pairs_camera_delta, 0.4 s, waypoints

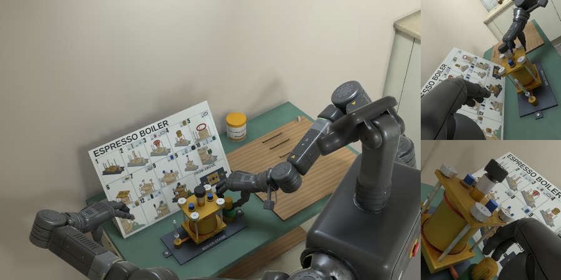R 55 189 1582, -33 61 72, -89 -45 -2, 32, tips 14 22 124, 24 70 126, 6 69 125, -10 43 56, -22 42 51. L -256 246 1363, 24 57 79, -60 73 -34, 96, tips 15 12 123, 21 -106 124, 4 -106 125, -13 -107 122, -28 -104 102. Base. Camera 1281, -6 -75 -66

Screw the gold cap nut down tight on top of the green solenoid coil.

R: position x=+1 y=-2 z=+2 rotation rx=-2.4 ry=-29.0 rz=-25.2 grip=+1 thumb thumb_x=+0 thumb_y=+0 thumb_z=+0 index index_x=+0 index_y=+1 index_z=+0 middle middle_x=+0 middle_y=+0 middle_z=+0 ring ring_x=+0 ring_y=-1 ring_z=+4 little little_x=+0 little_y=-2 little_z=+3 | L: position x=+0 y=+0 z=+0 rotation rx=-0.1 ry=+0.0 rz=+0.0 | base forward=+0 left=+0 turn_left=+0.0
